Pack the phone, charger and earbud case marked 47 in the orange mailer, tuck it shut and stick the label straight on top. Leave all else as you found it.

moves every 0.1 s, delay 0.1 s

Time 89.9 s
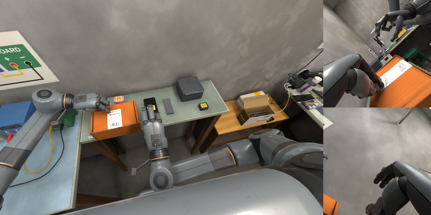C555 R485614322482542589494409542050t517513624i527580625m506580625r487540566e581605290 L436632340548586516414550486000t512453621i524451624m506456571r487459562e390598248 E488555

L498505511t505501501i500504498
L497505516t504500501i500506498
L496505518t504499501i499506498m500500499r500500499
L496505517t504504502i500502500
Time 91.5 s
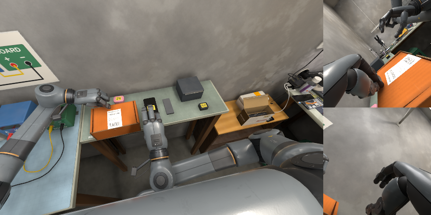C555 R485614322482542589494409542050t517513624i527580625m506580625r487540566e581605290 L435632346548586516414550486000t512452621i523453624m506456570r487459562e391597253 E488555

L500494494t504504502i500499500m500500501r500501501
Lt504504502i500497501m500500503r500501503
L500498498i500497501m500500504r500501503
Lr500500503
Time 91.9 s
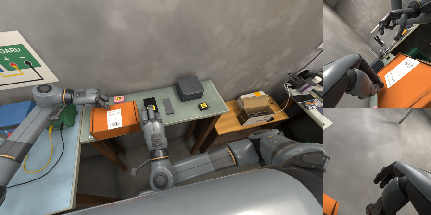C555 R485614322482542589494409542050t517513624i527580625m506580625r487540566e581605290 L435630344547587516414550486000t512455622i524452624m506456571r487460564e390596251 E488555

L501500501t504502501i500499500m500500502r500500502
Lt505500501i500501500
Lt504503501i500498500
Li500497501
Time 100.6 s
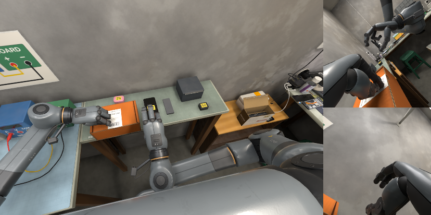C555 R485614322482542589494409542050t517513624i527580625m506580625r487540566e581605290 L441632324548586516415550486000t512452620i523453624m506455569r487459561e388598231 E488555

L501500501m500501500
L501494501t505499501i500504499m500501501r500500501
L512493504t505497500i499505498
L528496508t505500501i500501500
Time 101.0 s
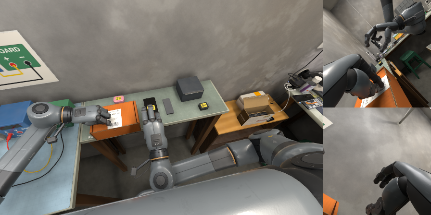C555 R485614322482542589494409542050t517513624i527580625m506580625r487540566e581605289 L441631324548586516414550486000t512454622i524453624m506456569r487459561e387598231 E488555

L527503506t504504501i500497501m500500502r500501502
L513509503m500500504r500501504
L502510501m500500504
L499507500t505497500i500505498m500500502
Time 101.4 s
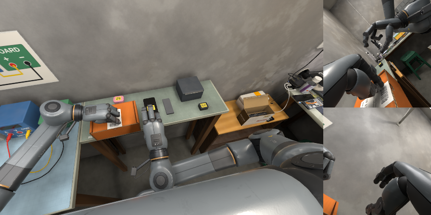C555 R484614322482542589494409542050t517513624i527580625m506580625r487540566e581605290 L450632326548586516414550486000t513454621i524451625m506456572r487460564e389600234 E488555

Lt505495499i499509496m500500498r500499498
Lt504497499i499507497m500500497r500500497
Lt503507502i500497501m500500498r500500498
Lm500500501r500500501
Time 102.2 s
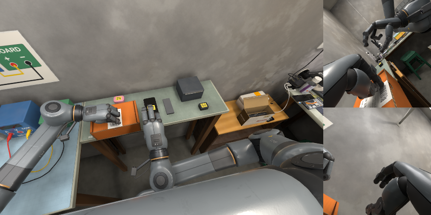C555 R485614322482542589494409542050t517513624i527580625m506580625r487540566e581605290 L450632326548586516415550486000t512452621i524452624m506456571r487459564e390600235 E488555

L501500501t505495499i499512495m500500497r500500497
L501494500t504506503i500498501m500500498r500500499
L494493499m500501501r500500502
L486496497m500501504r500500504
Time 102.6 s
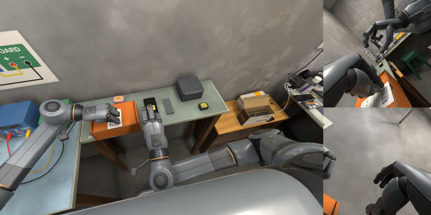C555 R485614322482542589494409542050t517513624i527580625m506580625r487540566e581605289 L450631326548586516414550486000t512455623i524452624m506456569r487459561e389599234 E488555

L487503496t504501500i500501500m500500504r500500504
L494510498t504500500i500502499m500500503
L499510500t504502501i500501500
Lm500500501r500500501
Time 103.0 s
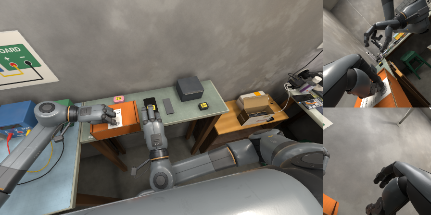C555 R485614322482542589494409542050t517513624i527580625m506580625r487540566e581605290 L446632325548586516415550486000t513453622i524451624m506456573r487459565e388599233 E488555

Lt503505502i500498501m500500501
Lt503506501m500500501
Lt503505501m500500501r500501501
Lt503497498i499509496m500500499r500500499
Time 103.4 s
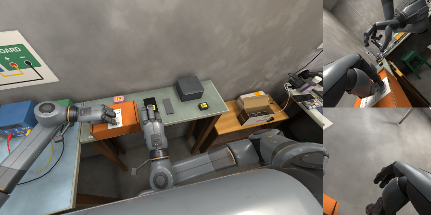C555 R485614322482542589494409542050t517513624i527580625m506580625r487540566e581605290 L445632325548586516415550486000t513452621i524449625m506457574r487459566e388599233 E488555

Lt504491496i499516493m500500497r500500497
Lt504492496i499514494
Lt504495498m500500497r500500497
Lt504500500i499507497m500500497r500500497
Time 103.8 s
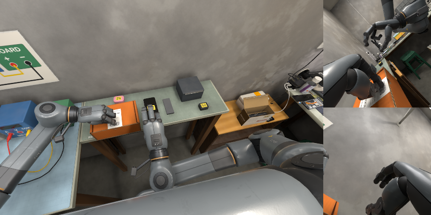C555 R485614322482542589494409542050t517513624i527580625m506580625r487540566e581605290 L445632325548586516415550486000t512452620i523453624m506456572r487459563e388599233 E488555

L501504502t504500501m500500497
L500505504r500499499
L499505507t504499501
L499505510r500500501
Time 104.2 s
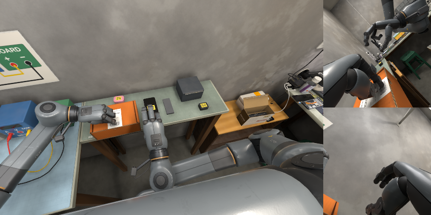C555 R485614322482542589494409542050t517513624i527580625m506580625r487540566e581605290 L445632326548586516415550487000t513452620i524452624m506456569r487459561e388599234 E488555

L498505511t505499501m500500501
L497505512
L497505511
L497505510
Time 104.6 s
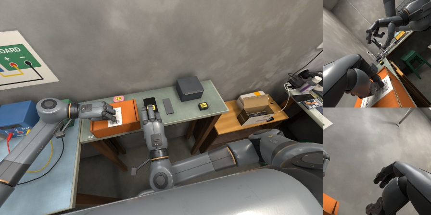C555 R485614322482542589494409542050t517513624i527580625m506580625r487540566e581605290 L444632330548586516415550487000t513451621i524451624m506456569r487459562e389599237 E488555

L498505508
hold
hold
hold
L498494501t504501501i499507497
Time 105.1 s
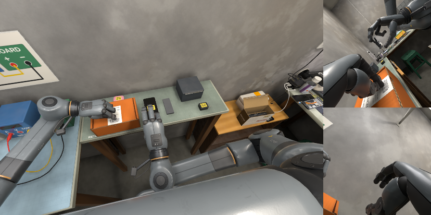C555 R485614322482542589494409542050t517513624i527580625m506580625r487540566e581605290 L444632332548586516415550487000t513451621i524451624m506456569r487459562e389599240 E488555

L495482499t503510502i500498500m500500502r500500502e496495496
L485476491t502521502i501482502m500501504r500501504
L475477481t502526502i503472502m500500505r500501505
L469478475t503522501i502478500r500500503
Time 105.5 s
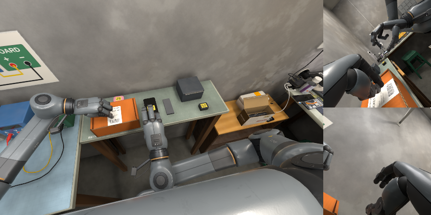C555 R485614322482542589494409542050t517513624i527580625m506580625r487540566e581605289 L441627329548586516414550486000t513460622i524448624m506456572r487460564e387597236 E488555

L466479475i501489499
L465480475
L467481477
L474483481
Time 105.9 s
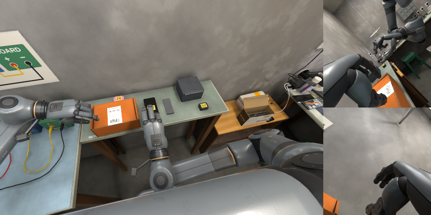C555 R485614322482542589494409542050t517513624i527580625m506580625r487540566e581605290 L427617319548586516414550486023t516481623i526426625m506456575r487460567e382590226 E488555

L481487485e497493487
L490494492
L497499498
hold
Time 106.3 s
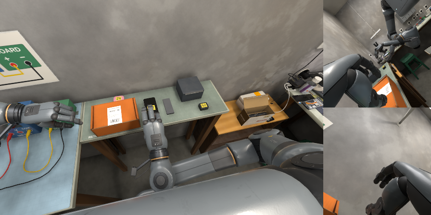C555 R485614322482542589494409542050t517513624i527580625m506580625r487540566e581605290 L418611312548586516414550486024t516482623i526426625m506456575r487460567e380586220 E488555

hold
hold
hold
L500500500
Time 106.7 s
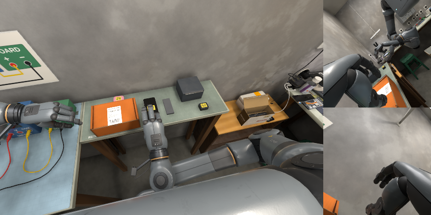C555 R485614322482542589494409542050t517513624i527580625m506580625r487540566e581605290 L418611312548586516414550486024t516482623i526426625m506456575r487460567e380585220 E488555

hold
L500500500
hold
hold
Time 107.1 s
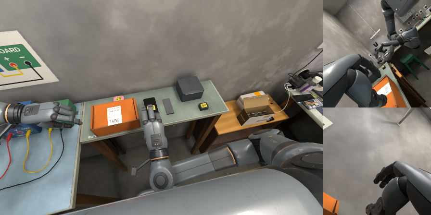C555 R485614322482542589494409542050t517513624i527580625m506580625r487540566e581605289 L418611312548586516414550486024t516482623i526426625m506456575r487460567e380585220 E488555

hold
hold
hold
hold
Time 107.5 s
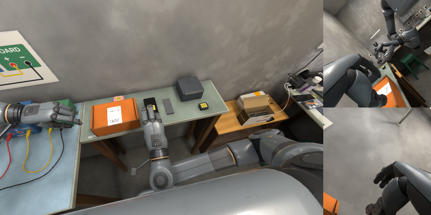C555 R485614322482542589494409542050t517513624i527580625m506580625r487540566e581605290 L418611312548586516414550486024t516482623i526426625m506456575r487460567e380585220 E488555

done
